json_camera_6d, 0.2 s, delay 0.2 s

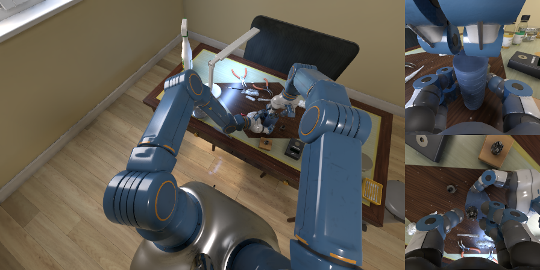R 342 -100 793, 0 49 87, -100 -2 1, 24, tips 0 -25 116, 16 22 117, -15 22 117. L 321 -63 854, 95 -6 30, 20 85 -48, 33, tips 0 28 115, 15 -27 117, -15 -27 117. Camera 753, 0 -49 -87
{"right": {"position": [0.342, -0.100, 0.793], "rotation": [-0.018, 0.870, -0.492, -1.000, -0.016, 0.008], "gripper": 0.024, "thumb": [0.000, -0.025, 0.116], "index": [0.016, 0.022, 0.117], "middle": [-0.015, 0.022, 0.117]}, "left": {"position": [0.321, -0.063, 0.854], "rotation": [0.232, -0.522, -0.821, 0.204, 0.851, -0.484], "gripper": 0.033, "thumb": [0.000, 0.028, 0.115], "index": [0.015, -0.027, 0.117], "middle": [-0.015, -0.027, 0.117]}}

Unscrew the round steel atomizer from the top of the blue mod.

{"right": {"position": [0.342, -0.100, 0.794], "rotation": [-0.787, 0.537, -0.304, -0.617, -0.685, 0.388], "gripper": 0.025, "thumb": [0.000, -0.025, 0.116], "index": [0.015, 0.023, 0.117], "middle": [-0.015, 0.023, 0.118]}, "left": {"position": [0.321, -0.062, 0.855], "rotation": [0.234, -0.523, -0.819, 0.204, 0.850, -0.485], "gripper": 0.018, "thumb": [0.000, 0.011, 0.106], "index": [0.014, -0.012, 0.111], "middle": [-0.015, -0.011, 0.110]}}
